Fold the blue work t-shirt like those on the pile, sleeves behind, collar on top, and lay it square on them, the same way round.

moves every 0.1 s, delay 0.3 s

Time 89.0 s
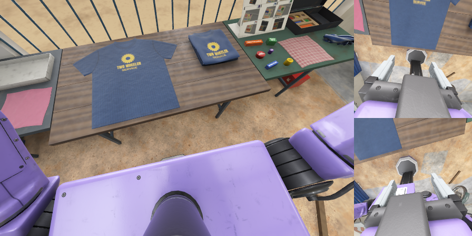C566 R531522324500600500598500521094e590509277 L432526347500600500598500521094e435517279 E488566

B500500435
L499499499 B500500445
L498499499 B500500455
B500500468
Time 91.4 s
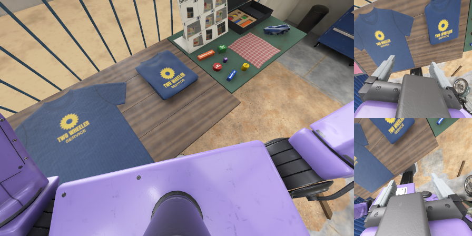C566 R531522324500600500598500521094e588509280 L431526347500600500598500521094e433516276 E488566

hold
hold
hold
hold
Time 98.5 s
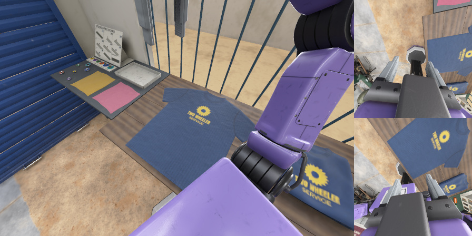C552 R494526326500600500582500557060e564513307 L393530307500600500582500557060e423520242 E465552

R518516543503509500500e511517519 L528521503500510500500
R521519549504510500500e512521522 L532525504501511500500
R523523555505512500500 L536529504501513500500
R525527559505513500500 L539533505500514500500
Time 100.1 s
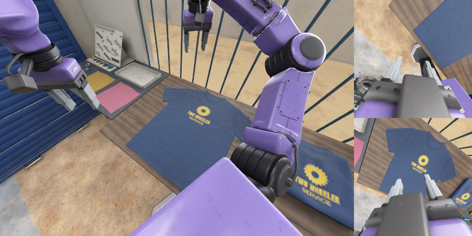C552 R520558387504598517599494509060e575539328 L432568312500600500600500505060e437508228 E465552

R517543541506514500500 L522541502500516500500
R516543539506514500500 L519542502500516500500
R515544537507514500500 L518542501500516499500
R514545535507515500500 L516542502500516499500
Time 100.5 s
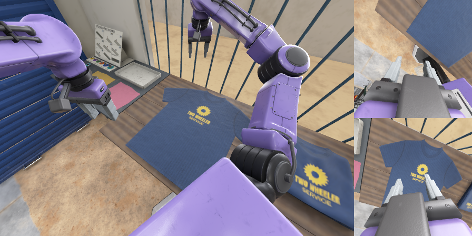C552 R527573404509597523599494489060e575548332 L442583313500600500599500485060e438509232 E465552

R513546533507515500500e495518508 L514543501500516499500
R512547531506515500500 L512543501501515500500
R511547528506515500500 L510544501501515500500
R511548526506515500500 L508544501501515500500e493514518
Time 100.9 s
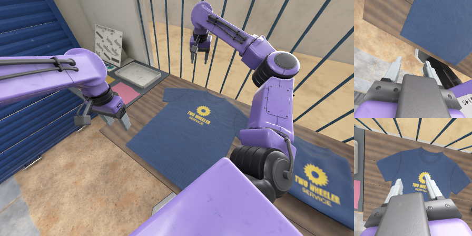C552 R532588416513595528596494473060e573553335 L448596314500600500595500468060e438512237 E465552

R510548524506514500500 L505544500500515500500
R508548522506514501500 L503544500500514500500
R507549520506513501500 L501544500
R506550518505511501500 L501545500500505500500
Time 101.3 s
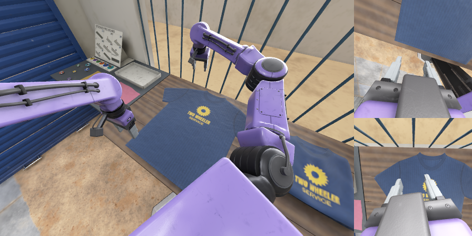C552 R536603425518593530590496457060e570558338 L451611314500600500588500452060e436516243 E465552

R504552517504507500500 L500546500
R501554516e480525508 L500546499
R498554515 L499544500e495521519
R496552513 L499541500e492522518
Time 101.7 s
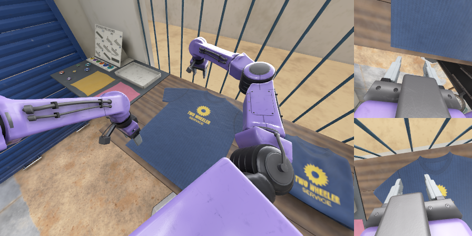C552 R539617431522592533584499445060e567562339 L452623314500600500582500443060e435520247 E465552

R495547510 L500536500e489522516
R495541508 L500532499e490520513
R496533506 L501526499e493517511
R497526504 L501521499
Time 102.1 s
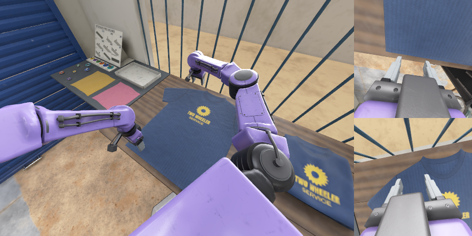C552 R539637436524591533582500443060e557572342 L451640314500600499582500443060e434529255 E465552

R498519503 L500514500
R498513501 L500509500
L500505500
hold
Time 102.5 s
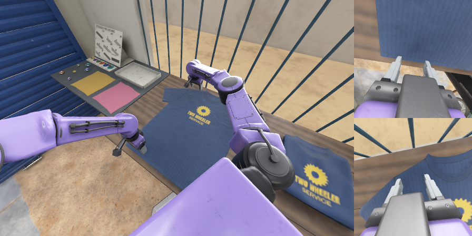C552 R538647438523591534582500443060e552577343 L452648314500600500582500443060e432533258 E465552

R500500500
hold
hold
hold
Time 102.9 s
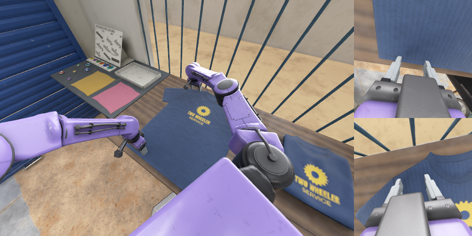C552 R538650439523591534582500443060e550579343 L452650314500600500582500443060e432535259 E465552

hold
hold
R499499500
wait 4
R500501499 L500501500
R500503499 L499504499e496503501
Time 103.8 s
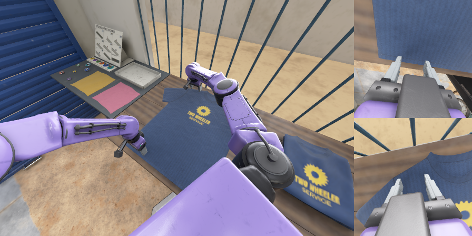C552 R537650439523591534582500443060e550580343 L452650314500600500582500443060e432535259 E465552

R500505499 L499506499e494505502
R500506499 L499507499e493506502
R500506500 L500508499e495506502
R500506499 L500508499e496506502
R500506499 L500507499
R500506499 L499507499
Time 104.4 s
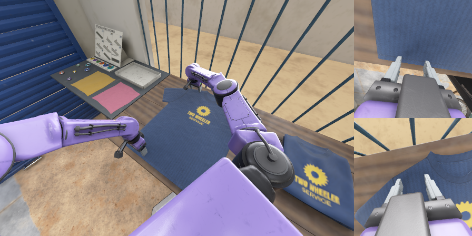C552 R537651439523591534582500443060e550580343 L451652314500600500582500443060e431536260 E465552

R501506500 L499507499
R500506500 L499508499
R500506500499500500500 L499508500501500500500
R500505499 L500506500
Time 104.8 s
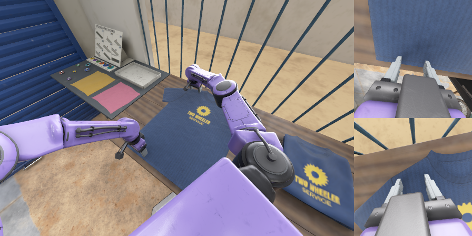C552 R538653438523591534582500443060e549581342 L451654314500600500582500443060e430538261 E465552

hold
hold
hold
hold
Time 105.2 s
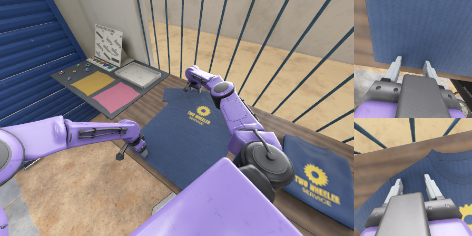C552 R538655438523591533582500443060e547583342 L451656314500600500582500443060e430539261 E465552

hold
R500501500 L500501500
R500502501 L500502500
R500503501 L500503500
R500503501 L500503500
R501503501 L500503499
